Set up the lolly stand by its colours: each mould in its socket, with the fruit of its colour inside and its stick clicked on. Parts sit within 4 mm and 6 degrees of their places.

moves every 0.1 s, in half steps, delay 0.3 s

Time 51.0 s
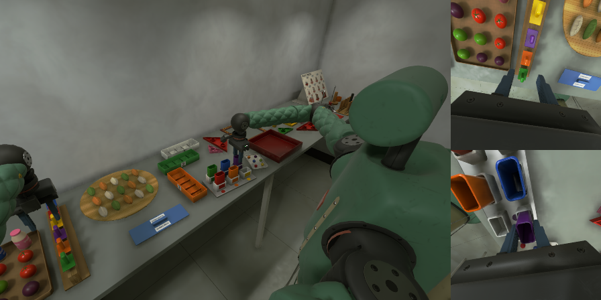C533 R523660474500600500442500581046e637612527 L375630347500600500574500567046e440584239

R502480499
R502454499
R509432514
R522422538500498500500
R538434564500494500500
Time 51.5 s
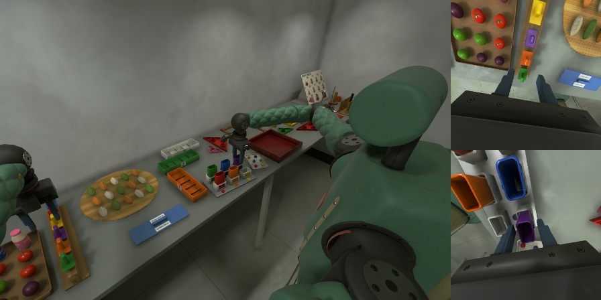C533 R523659474500600500442500581046e637612527 L375630347500600500574500567046e440584238

R551464590500492500500
R560490606500490500500
R561502609500490500500
R561506609500490500500
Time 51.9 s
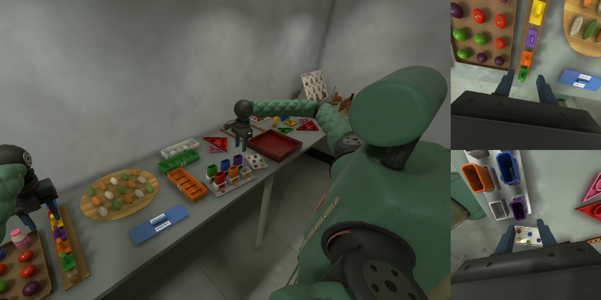C533 R527644482500600500440500580046e645606526 L375630347500600500574500567046e440584239

R559506608502490500500
R561504609502490500500
R560504604502490500500
R560504606502488500500
